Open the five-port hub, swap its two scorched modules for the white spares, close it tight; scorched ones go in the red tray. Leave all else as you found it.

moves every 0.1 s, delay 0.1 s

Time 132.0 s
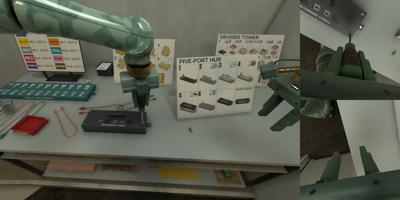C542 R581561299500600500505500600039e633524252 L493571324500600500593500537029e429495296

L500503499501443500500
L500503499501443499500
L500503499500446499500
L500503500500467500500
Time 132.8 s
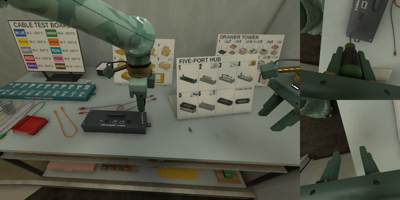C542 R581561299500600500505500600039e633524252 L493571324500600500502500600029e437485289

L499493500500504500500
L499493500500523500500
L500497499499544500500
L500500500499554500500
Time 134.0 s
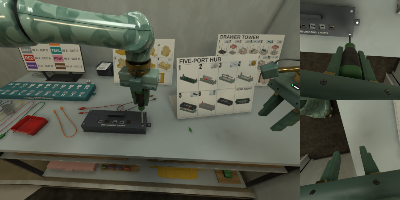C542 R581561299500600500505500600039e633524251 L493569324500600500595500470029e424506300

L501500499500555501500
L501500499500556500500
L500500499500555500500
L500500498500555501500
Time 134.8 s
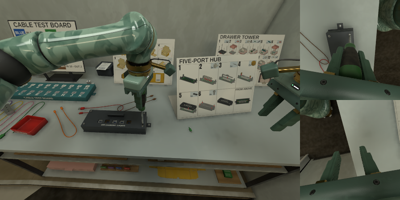C542 R581561299500600500505500600039e633524251 L493569323500600500456500410029e423524306

L500499499500555500500
L500500499500555501500
L500500499500551501500
L500500499500531500500
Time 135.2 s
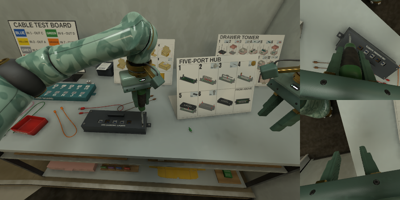C542 R581561299500600500505500600039e633524251 L493569323500600500403500474029e424534307

L500500500500511500500
hold
L500499499
hold
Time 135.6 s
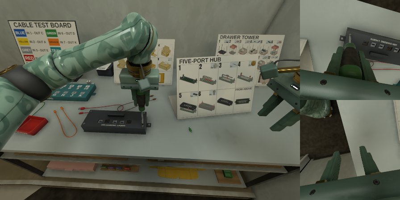C542 R581561299500600500505500600039e633524251 L493569323500600500400500502029e425537308

hold
L499501500
L499503500
L500505500
L500506499500496500500
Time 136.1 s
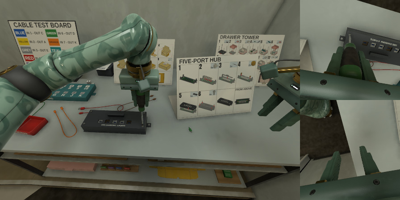C542 R581561299500600500505500600039e633524251 L493570323500600500400500502029e425537308

L500505499500477500500
L500504499500457500500
L500504500499448500500
L499504500499446499500
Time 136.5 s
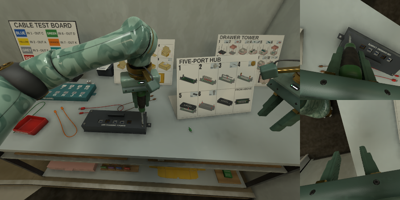C542 R581561299500600500505500600039e633524252 L493571324500600501405500469029e424534308

L499504500500445499500
L500504500500445500500
L500504500500446500500e500483497
L500504500500446500500
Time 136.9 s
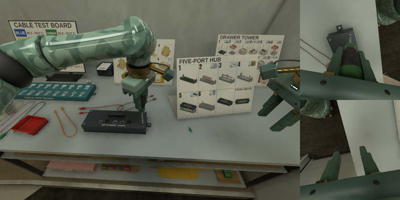C542 R581561299500600500505500600039e633524252 L493571324500600501458501409029e422524306

L500504500500446499500
L499504500500446499500
L499504500500445499500
L500503500500446500500
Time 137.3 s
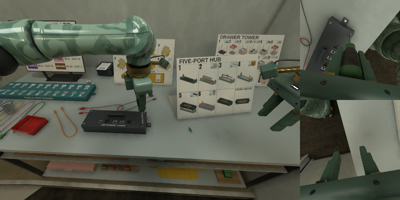C542 R581561299500600500505500600039e633524252 L493571324500600500539500408029e423515304

L500502500500446500500
L500501500500446500500
L499500500501446500500
L499499500501450500500
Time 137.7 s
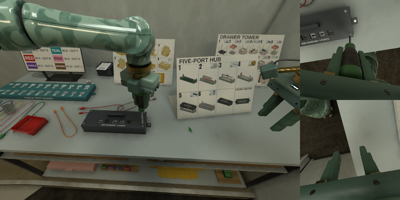C542 R581561299500600500505500600039e633524252 L493571324500600500594500466029e425505300

L499499500500469499500
L500499500500489499500
hold
L500499499
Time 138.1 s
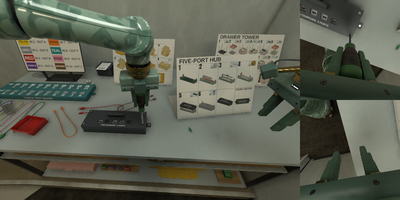C542 R581561299500600500505500600039e633524251 L493571324500600500599500514029e426500298

hold
L499498500500503500500
L499498500500505500500
L500498500500505500500
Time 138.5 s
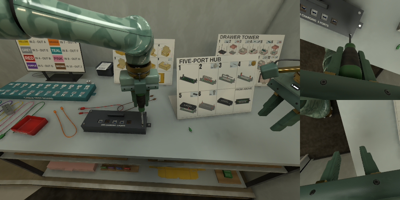C542 R581561299500600500505500600039e633524251 L492571324500600500599500512029e426500298

L500498500500506500500
L500497499500506500500
L500495499500504500500
L500489499
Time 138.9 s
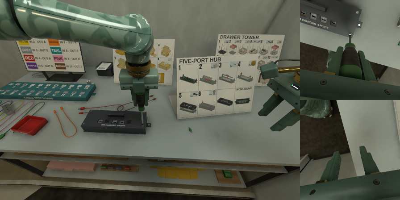C542 R581561299500600500505500600039e633524251 L492570324500600500600500503029e426500298

L500484500500505500500
L500486501500525501500
L500490502500545501500
L500494504500554500500
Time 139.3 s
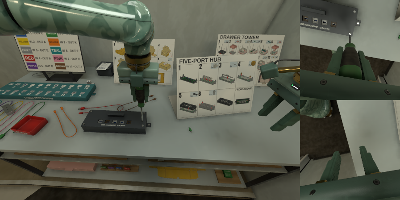C542 R581561299500600500505500600039e633524252 L493564324500600500599500485029e425500298

L500495506500556500500
L500496507500556501500
L500497507500555501500
L500498507499556500500
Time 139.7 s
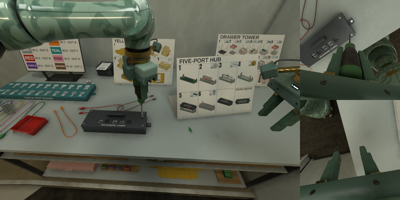C542 R581561299500600500505500600039e633524251 L493562327500600500554500416029e424509302

L500499507499557500500
L500499507500556501500
L501499507500556501500e506526507
L501499508500556500500
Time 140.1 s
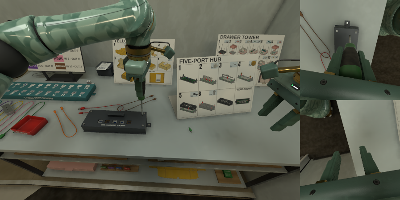C542 R581561299500600500505500600039e633524251 L493561330500600500470500405029e425519305

L500500508500556500500
L500500507500556500500e507515503
L501500507500556500500e507507502
L500499507500556501500e505501501
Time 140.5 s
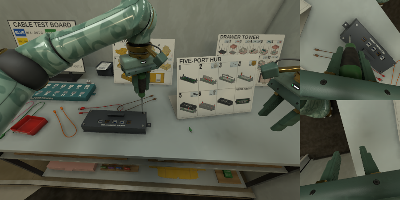C542 R581561299500600500505500600039e633524251 L493561334500600500408500461029e429529307

L500500507500556501500e502501500
L500500508500557500500e502501500
L500500508499557500500e503501500
L500501507500556500500e504503501
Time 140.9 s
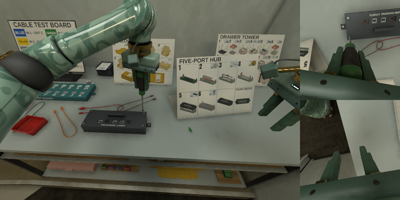C542 R581561299500600500505500600039e633524251 L493562337500600500411500545029e430529308

L500502507500557500500e503503501
L500503506499556500500e504505501
L500504506500556501500
L501505504500556500500
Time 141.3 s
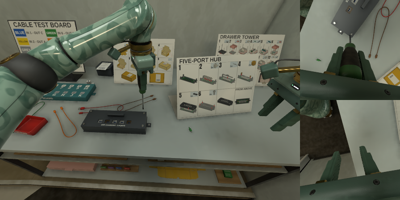C542 R581561299500600500505500600039e633524251 L493563341500600500477500597029e432531308

L501507503500553500500
L500511501500532501500
L499514500500511501500
L499509499
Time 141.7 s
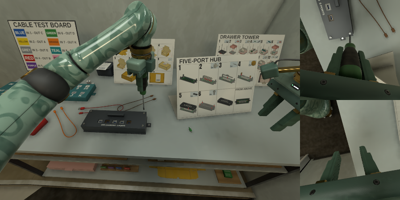C542 R581561299500600500505500600039e633524251 L493566342500600500546500589029e435540309

L500503499
hold
hold
L500501500
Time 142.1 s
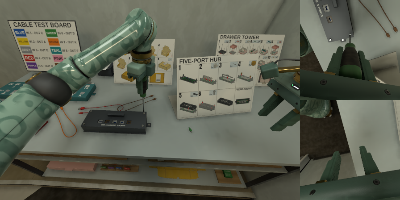C542 R581561299500600500505500600039e633524251 L493569342500600500547500588029e435542309

L500503500
L501503499
L501503499
L500504500
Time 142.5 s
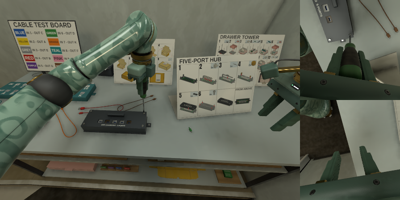C542 R581561299500600500505500600039e633524251 L494570342500600500547500588029e435543309

L499506500500496500500
L499505499500476500500
L499505499500454500500
L499504500500443500500
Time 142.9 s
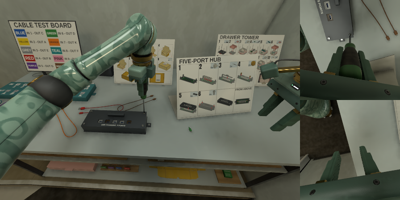C542 R581561299500600500505500600039e633524252 L494571343500600501532499595029e435543309

L499504500500441500500e494485500
L499504499500442500500e495486500
L500504499500441500500
L500504500499441500500
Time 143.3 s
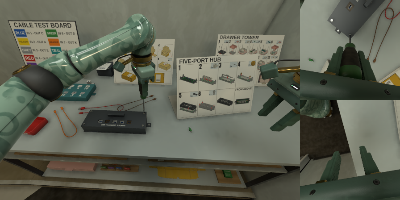C542 R581561299500600500505500600039e633524252 L494572342501600501448499586029e431536309

L500503500499441500500
L500503499500441500500
L500503499500441500500
L500503499499442500500
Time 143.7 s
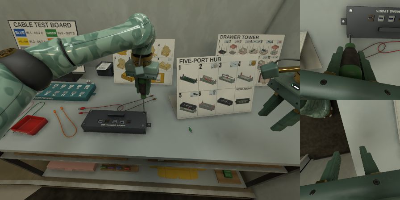C542 R581561299500600500505500600039e633524252 L494571342500600501401500513029e430527308

L500503499499442499500
L500503499500442500500
L500503499500441500500
L500503500499441499500
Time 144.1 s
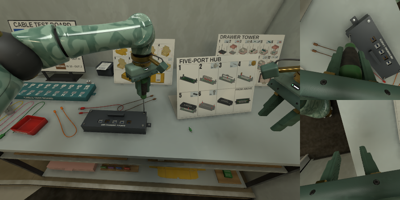C542 R581561299500600500505500600039e633524252 L494571342500600501427501431029e430519306

L500503500499441499500
L500503499500441499500e507479494
L500503499500442500500
L500503499500442500500
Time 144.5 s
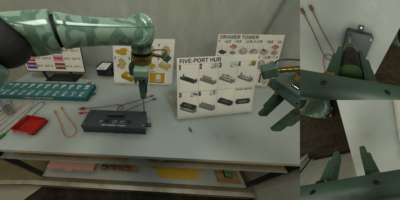C542 R581561299500600500505500600039e633524252 L494571343500600501509501400029e432510304

L500503500500441499500e504490496
L500503500500441499500e502497499
L500503500500441499500e501501501
L500503500500441500500e498504501
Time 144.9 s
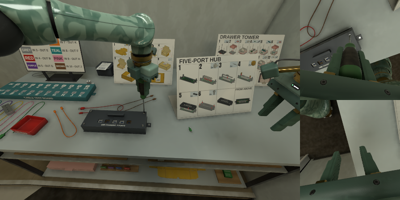C542 R581561299500600500505500600039e633524252 L494572343500600500583500444029e435505302

L499503500500442500500e497504501
L499503500501441499500e497501500
L499503499501441500500e499499499
L499503499500442500500e501498499
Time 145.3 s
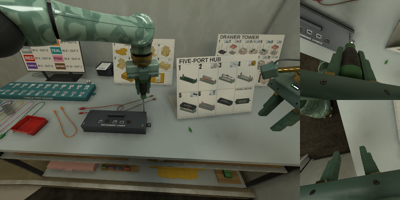C542 R581561299500600500505500600039e633524252 L494572343500600500595500530029e434505302

L499503499500442500500
L499503499500441500500
L499503499500445500500
L500502499500466501500
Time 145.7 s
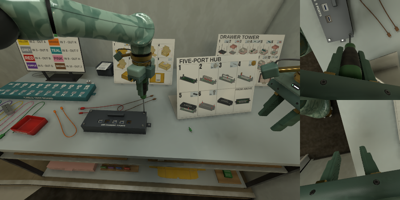C542 R581561299500600500505500600039e633524252 L494571343501600500537499593029e436501300

L500502499500488501500
hold
hold
L499497500
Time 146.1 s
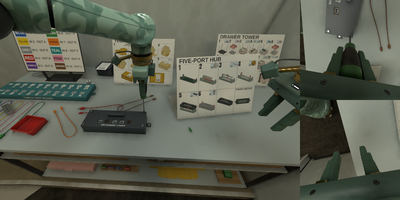C542 R581561299500600500505500600039e633524251 L494571342500600501507499600029e438498298

L500493500499504500500
L500493500499523500500
L500497500500544501500
L499499500500553501500
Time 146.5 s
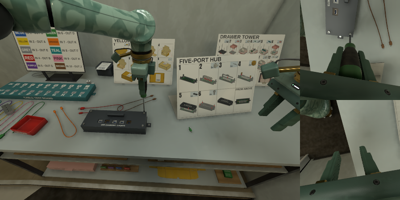C542 R581561299500600500505500600039e633524251 L494570342500600500523500597029e437499299

L500499500499554500500
L500500500499554500500
L500500499500554500500
L500500499500554500500
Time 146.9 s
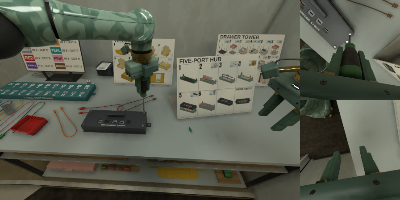C542 R581561299500600500505500600039e633524251 L494569343500600500587500549029e433507302

L500500499499554500500
L500500499499554501500
L500500500500554501500
L501499499500554500500
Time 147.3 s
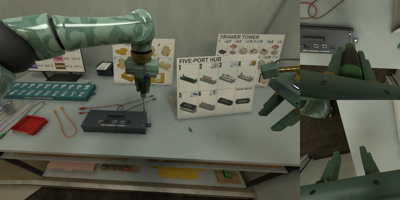C542 R581561299500600500505500600039e633524251 L494569342500600500595500468029e431515305

L500499499500554500500
L500500499499554501500
L500500499499554501500
L500500499500554500500
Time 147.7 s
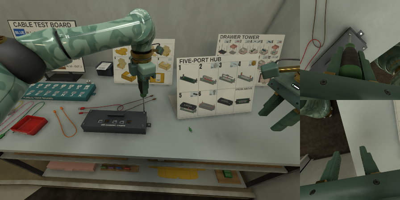C542 R581561299500600500505500600039e633524251 L494569342500600500540500408029e431523307

L500500499500555500500
L500500499500554501500
L500499499500554501500
L500499499499554500500
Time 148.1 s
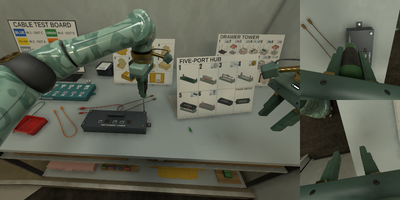C542 R581561299500600500505500600039e633524251 L494569342500600500458500409029e432531308

L500500499499554500500
L499500499500554501500e503510500
L500500499500554501500e501502500
L500499499499554500500e500499500
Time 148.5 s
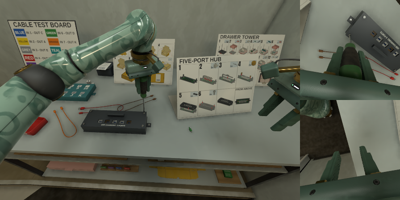C542 R581561299500600500505500600039e633524251 L494570342500600500405500469029e433537308

L499499500499554500500e499501500
L499499500500554500500e500501500
L500500499500554500500e500500500
L500499499500554500500e499499500
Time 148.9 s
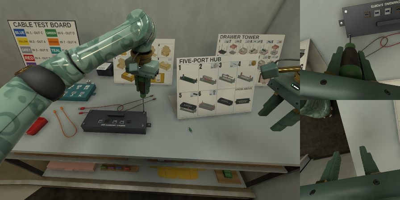C542 R581561299500600500505500600039e633524251 L494570342500600500413500550029e433537309

L500499500499554500500e500499500
L500499500499555501500
L500499500500551501500
L500500499500531500500
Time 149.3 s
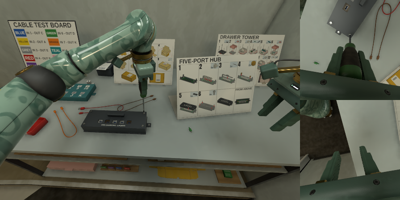C542 R581561299500600500505500600039e633524251 L494570342500600500480500598029e434538309

L500500499
L500499499500501500500
hold
hold
L500499500500500500500
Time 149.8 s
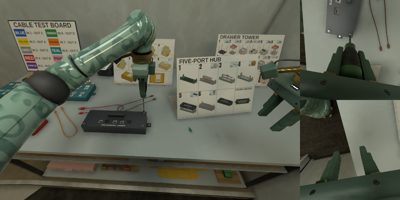C542 R581561299500600500505500600039e633524251 L494570342500600500507500600029e434541309

L499501500
L500503500
L500505499
L500507499
L499506500500487500500
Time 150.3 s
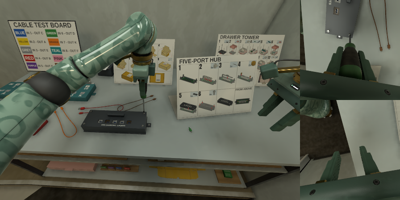C542 R581561299500600500505500600039e633524251 L494571342500600500507500600029e434542309

L499505500500465500500
L499505500500450500500
L499505500500444500500
L499505500500444501500
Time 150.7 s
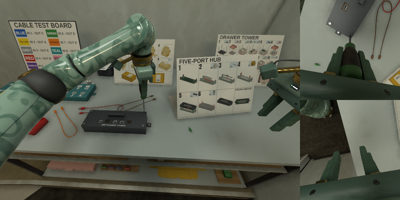C542 R581561299500600500505500600039e633524252 L494572343501600501463500593029e432539309

L499505500499444501500
L499505500499443500500
L499505499500444500500
L500505499500444500500
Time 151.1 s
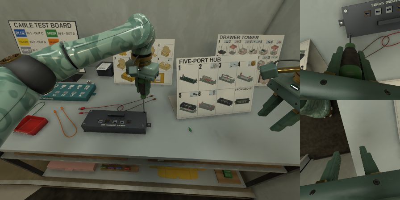C542 R581561299500600500505500600039e633524252 L494572343500600501406500533029e430530308

L500505500499444500500
L500505500499445500500
L500505499500444500500
L500505499500444500500
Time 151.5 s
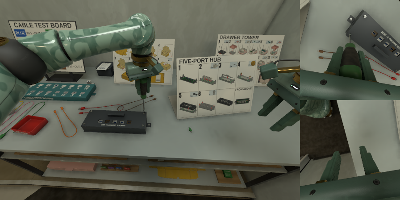C542 R581561299500600500505500600039e633524252 L494572343500600501413500451029e430522307

L500505500500444499500
L500505500500443499500
L500505500500444499500
L500504500500444499500
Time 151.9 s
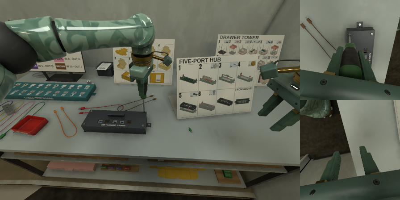C542 R581561299500600500505500600039e633524252 L494572343500600501480501402029e431514305

L501504500500444499500
L501504500500444499500e508483494
L500504500500443499500e506487495
L500504501500444499500e501498499
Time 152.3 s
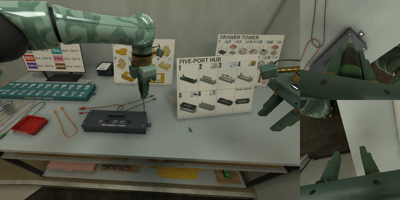C542 R581561299500600500505500600039e633524252 L494572343499600500560501420029e434506303

L500504501500444499500e499504502
L500504500501444499500e498502501
L500504500501445499500e498502501
L499504501501444499500e499503502
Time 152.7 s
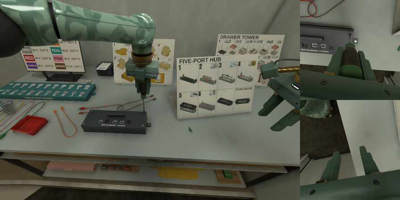C542 R581561299500600500505500600039e633524252 L494571343499600500600501492029e435505302

L499504501501444499500e499503502
L499504501501444499500e499500500
L499504500501444500500e503495498
L499504500501444500500e507488495
